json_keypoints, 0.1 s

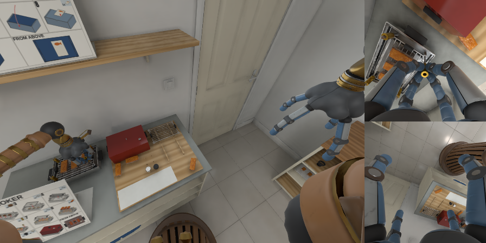R 355 -480 529, 0 0 -100, 0 100 0, 195, tips 0 -110 179, 109 0 179, 0 109 179, -109 0 179. L 555 532 141, 0 0 -100, 17 -99 0, 11, tips 0 14 179, 16 0 178, 0 -16 179, -15 -1 178. Base. Camera 112 -10 906, 66 -8 -75, -12 -99 0
{"right": {"points": [355.0, -479.6, 649.4, 355.3, -587.4, 529.5, 355.3, -372.0, 529.2], "thumb": [0.0, -109.6, 178.9], "index": [109.4, 0.0, 179.0], "middle": [0.0, 109.4, 179.0], "ring": [-109.4, 0.0, 179.0]}, "left": {"points": [555.0, 532.0, 260.5, 557.7, 517.2, 140.4, 552.5, 547.7, 140.6], "thumb": [0.0, 14.0, 178.8], "index": [15.6, -0.1, 178.5], "middle": [0.2, -16.5, 178.6], "ring": [-15.1, -0.6, 178.1]}, "base": [0.0, 0.0, 0.000]}

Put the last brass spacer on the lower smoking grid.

{"right": {"points": [355.3, -479.7, 649.3, 355.6, -587.4, 529.4, 355.6, -372.0, 529.3]}, "left": {"points": [555.0, 532.2, 252.8, 556.8, 522.8, 132.8, 553.4, 542.5, 132.8], "thumb": [0.0, 2.1, 171.9], "index": [-1.4, -1.0, 168.5], "middle": [0.1, 1.7, 168.1], "ring": [1.0, 0.4, 169.1]}, "base": [0.1, -0.1, 0.000]}
